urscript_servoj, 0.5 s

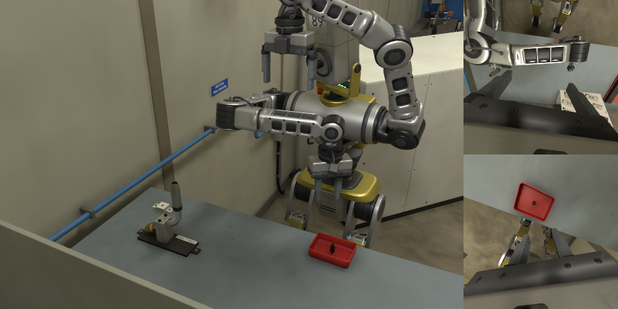R joints 103 -1 -88 105 -77 88 66, 278 86 178, 0 0 -100, 65 -76 0, 44. L joints 155 -4 -115 48 157 -115 53, 341 -15 517, 0 0 -100, 0 100 0, 110. Torso joints 419. Base. Camera 1211 432 821, -72 -52 -46, -57 82 -4
servoj([1.7995, -0.0221, -1.5352, 1.8295, -1.3412, 1.5416, 1.1498]) # right
rq_move(154) # right
servoj([2.7084, -0.0743, -2.0122, 0.8435, 2.7440, -2.0048, 0.9237]) # left
rq_move(0) # left
set_torso([0.419])
set_base([0.000, 0.000, 0.0000])

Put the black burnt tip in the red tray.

halt
